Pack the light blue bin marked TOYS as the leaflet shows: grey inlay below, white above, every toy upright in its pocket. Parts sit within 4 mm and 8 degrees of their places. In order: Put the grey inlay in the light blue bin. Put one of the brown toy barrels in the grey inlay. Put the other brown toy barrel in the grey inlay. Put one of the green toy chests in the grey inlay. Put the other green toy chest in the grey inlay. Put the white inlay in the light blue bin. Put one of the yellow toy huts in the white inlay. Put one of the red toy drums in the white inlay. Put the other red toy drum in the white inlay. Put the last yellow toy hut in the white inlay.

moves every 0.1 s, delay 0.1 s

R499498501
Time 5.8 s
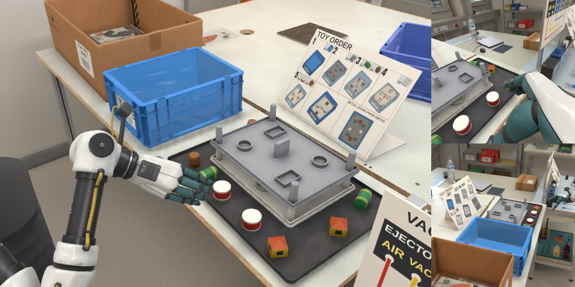C535 R480645421540573555586491450096t515488623i521606624m504606625r487607622l472604602e427653340

hold
Ri501500500r500489501l500498501
Ri502500500m501500500r500458494l502476507
Rm502500500r502436467l506446496
Rm502500500r503447447l507438468
Ri501500500r502475452l504460454
hold
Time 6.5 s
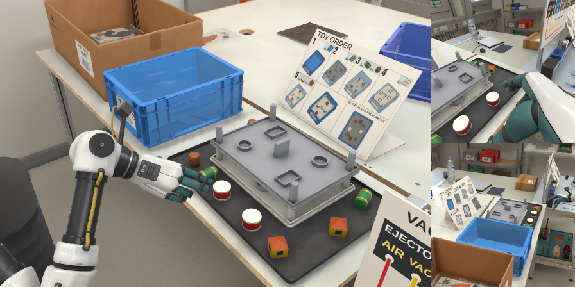C535 R480645420540573555586491450096t515488623i523606624m506606625r490540582l478542588e427653339

Rl501500483
Rr500500498l501500495
R499496501l501500497
R498490501e499491497
R498482501e497483498
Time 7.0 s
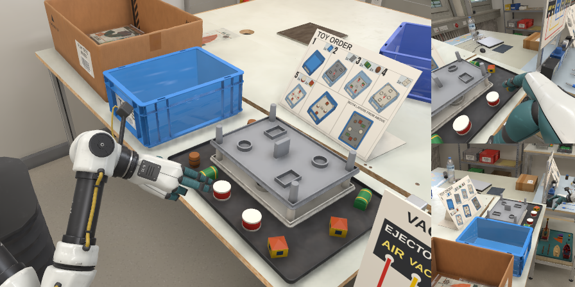C535 R480644420540573555586491450096t515488623i524605624m506606625r490540567l479539561e428652340

R498474501l500500499e496476498
R498470501e497474499
R499470501e498474499
R500471501e498474499
R500475501e497475498
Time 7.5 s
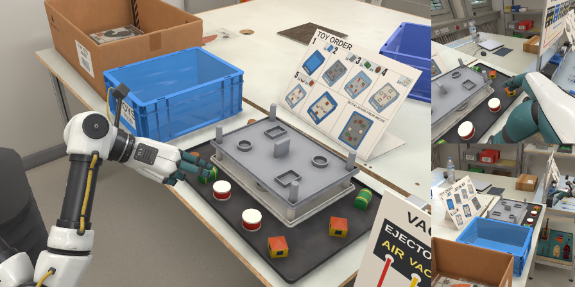C535 R480631420540573555586491450096t515488623i524605624m506606625r490540567l478539560e427641341

R499476502e497476498
R499475502e497476498
R499475501e497475497
R499477501e497476496
R499478501e497477496
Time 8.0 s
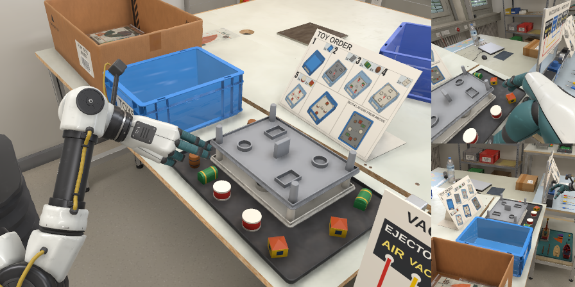C535 R480620420540573555586491450096t515488623i524605624m506606625r490540567l478539560e426631342

R499481502e496478496
R499487502e495482495
hold
hold
R499499501
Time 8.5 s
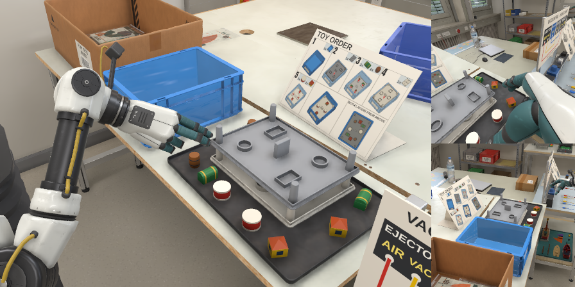C535 R480614421540573555586491450096t515488623i524605624m506606625r490540567l478539560e424625341

hold
hold
hold
B504504501
B514512502
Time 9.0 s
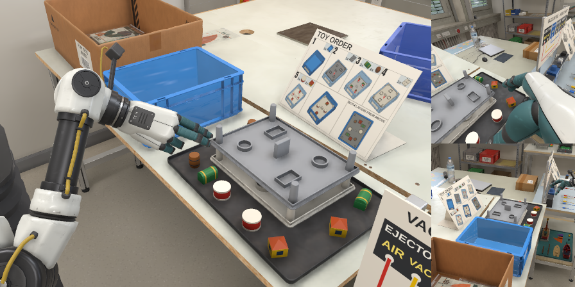C535 R480614421540573555586491450096t515488623i524605624m506606625r490540567l478539560e425625342

B525522503
B533530504
B539536505
B542538505
B541537505
